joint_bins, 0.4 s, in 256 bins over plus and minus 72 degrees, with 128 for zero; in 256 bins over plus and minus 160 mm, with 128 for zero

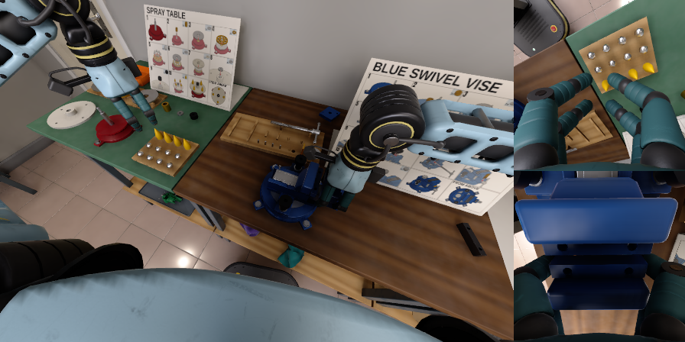R joints 102 49 -92 131 -80 90 -85, 341 -125 82, 0 0 -100, 98 -22 0, 54, tips 18 -36 130, 19 34 130, -19 24 131, -19 -25 131. L joints 106 77 -81 111 -77 111 89, 400 350 181, 0 0 -100, 62 79 0, 16, tips 19 17 131, 19 -16 131, -19 -16 131, -19 16 131. Torso joints 618. Base. Camera 124 14 456, 55 11 -83, 19 -98 0

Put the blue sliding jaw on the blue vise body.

128 127 128 128 128 128 128 89 128 128 128 128 128 128 128 128 128 128 128 128 128 128 128 128 128 128 128 37 128 128 128 128 128 128 128 128 128 128 128 128 128 128 128 128
